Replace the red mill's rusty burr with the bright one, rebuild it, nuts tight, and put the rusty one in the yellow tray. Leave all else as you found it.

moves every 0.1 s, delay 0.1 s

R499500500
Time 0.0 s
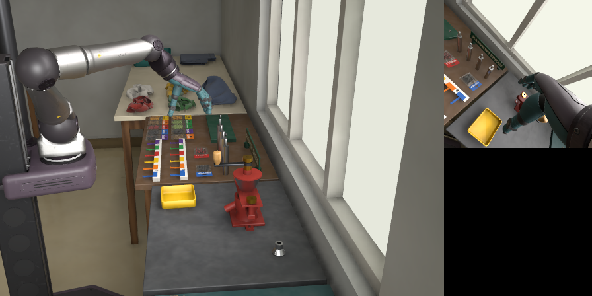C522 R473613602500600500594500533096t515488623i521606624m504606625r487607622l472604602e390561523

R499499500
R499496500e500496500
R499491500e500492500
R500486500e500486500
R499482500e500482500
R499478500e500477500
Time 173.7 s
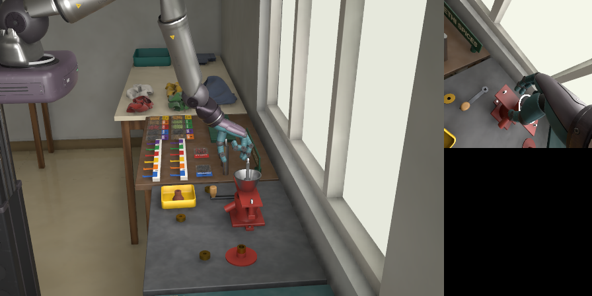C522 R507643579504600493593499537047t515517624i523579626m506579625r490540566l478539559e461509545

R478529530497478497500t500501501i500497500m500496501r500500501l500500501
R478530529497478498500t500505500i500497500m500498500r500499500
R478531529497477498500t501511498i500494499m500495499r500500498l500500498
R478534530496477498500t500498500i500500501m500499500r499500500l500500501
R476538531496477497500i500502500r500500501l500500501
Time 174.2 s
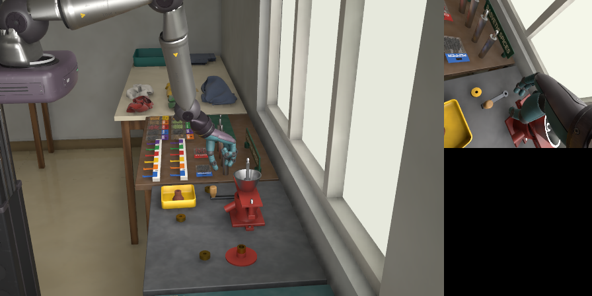C522 R498655592511599490576498565032t516525624i524572625m506573625r490540565l479539559e463521549

R477541531497480497500m500502501
R478543530498483498500
R482539524499489499500e498541515
R488531515e498534508
R493520507
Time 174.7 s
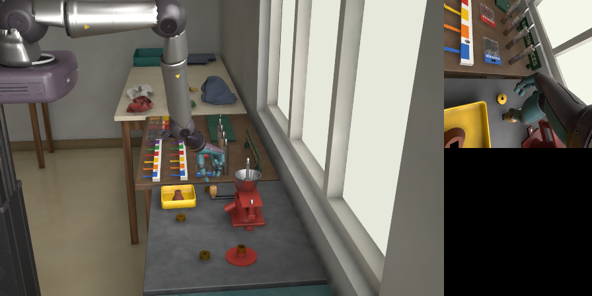C522 R489672604516598489555500583038t515520624i524573625m506573625r490540566l479539560e464537557

R497509501500499500500
hold
R499500499
hold
hold
R500505499
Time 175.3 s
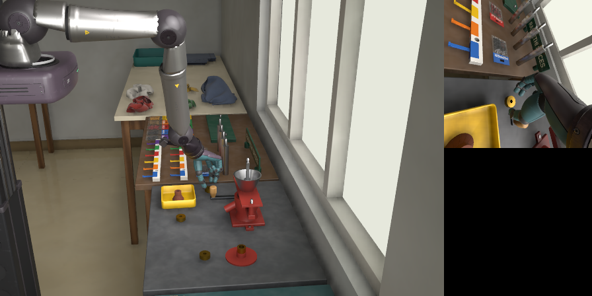C522 R488677606517598489554500584038t515520624i524573625m506573625r490540566l479539560e463543557

R500511499t500506500i500496500m500495500
R499514499
R499513499500500499500i500496500m500495500
R499509499t500504500i500496500m500495500
R499504499t500499500i500496500m500495500
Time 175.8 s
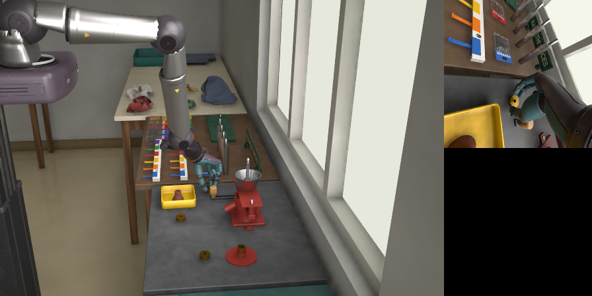C522 R488681606517598489554500584028t515525624i524570625m506568625r490540566l479539560e463547557

Ri500496500m500495500
Ri500496500m500500499
Ri500496500m500501500
Ri500496500
Rt500505499i499500500m500497500r500500499l500500499
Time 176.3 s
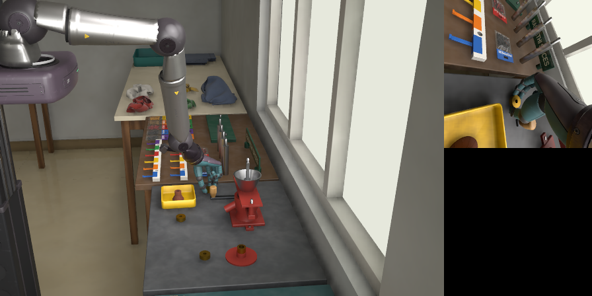C522 R488683606517598489554500584026t515524625i524564625m506566625r490540566l479539560e463548558

Rt501509498i499499499m500495498r500500497l500500497
R499495499t501507499i500500499m500496499l501500497
R499486499t501507499i500497499r500500497
R503473497t500507499i500496499m500496499r500500497l501501498
R508461493500502500500t500508498i499495499r500500497l500500498
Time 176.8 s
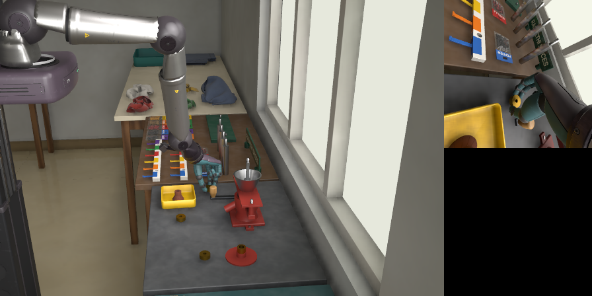C522 R488680606517598489554500584024t516526624i524565625m506564625r490540563l479539557e463547558

R516454486500504500500m500495498r500500497l500500498
R525452478500507500500t500509498r500500497l500500498
R532453472500509500500t500510498m500494498l501501498
R537456468500510500500t500512498i499495499r500501498l500501498
R540461466500510500500r500501498l500501498
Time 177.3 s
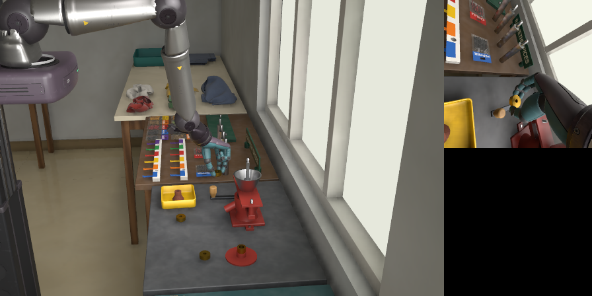C522 R497662599516598488560500580023t515526624i523564625m507564625r490540559l479540554e464530554

R542465464500510500500
R540473466500508500500t500511497r499501498l500501498
R535483471500506500500
R525495479
R514503488i500494498r500502499
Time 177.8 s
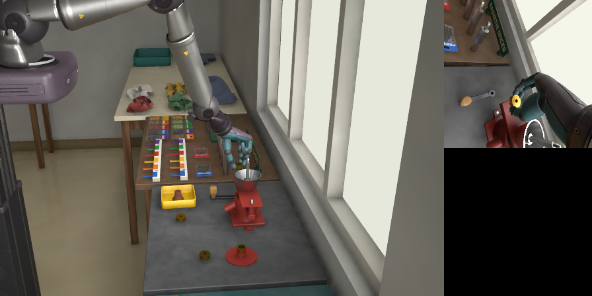C522 R513651586515598486569500572023t515526624i523564625m507564625r490541556l478542551e463520545

R505507494t500509498i500495499
Rt500507498i500496499m499495498
hold
hold
Rr500500501
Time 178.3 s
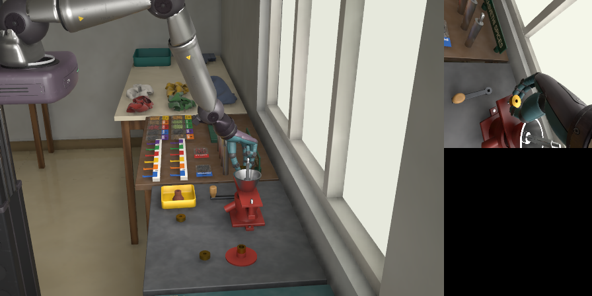C522 R516653584515598486570500572023t515526624i524564625m506564625r490543556l478542551e464522542

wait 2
R500500499501500500500
R500500499502501501500
R500502499502503501500
R500502499502506501500
R500504500501508500500
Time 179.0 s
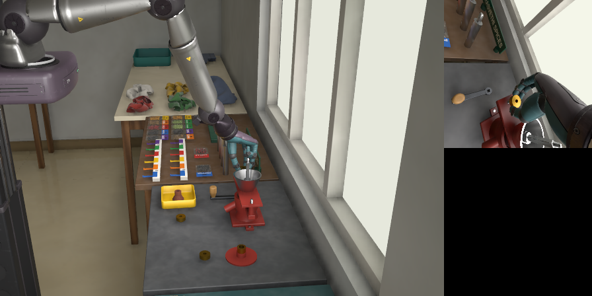C522 R516653584514598487570500571023t515526624i524564625m506564625r490543557l478542551e464523541

R500504500500509500500
R500505499500510499500
R499504500500512499500
R499503499500513500500
R500501499500513500500
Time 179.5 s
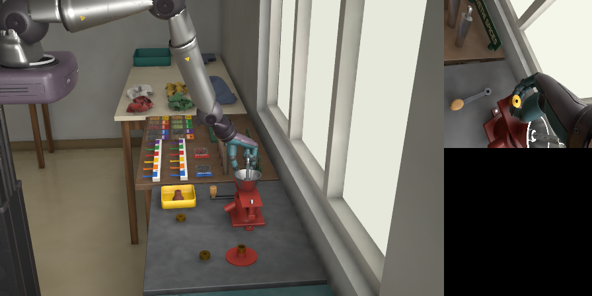C522 R516655584512598486579499561023t515526624i524564625m506564625r490543557l478542551e464523548

R500499499500509500500
hold
hold
hold
hold
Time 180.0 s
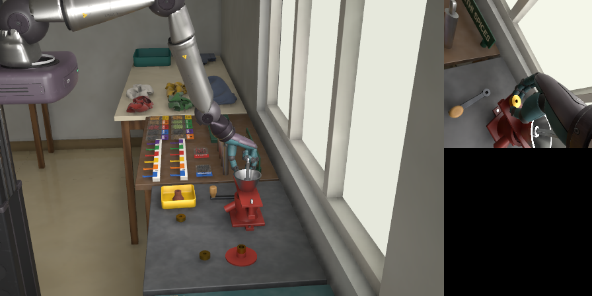C522 R516656584510598485586499551023t515525624i524564625m506563625r490543557l478542551e463523555

Rt501504499i499498499m500498499
Rt500499500i500499500m500499500
Rt500498500i500502500m500502500
Rt500496500i500505500m500504500
Rt500494500i500509500m500510500r500499502l500499501
Rt500495500i500508500m500508500r500498504l501497503
Rt500499500r500499503l500498505
Ri500501500r500497504
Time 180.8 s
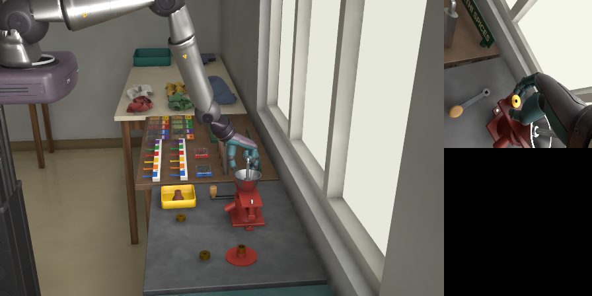C522 R516656584510598485586499551038t514519624i524572625m506572625r490542558l478540552e463523555

R501500504499497500500r500499505l500500502
R503501512498490499500l501500502
R506501517498488499500r500501504
R506500518r500500502
R509499515500495500500t502505500r500500501l500500502
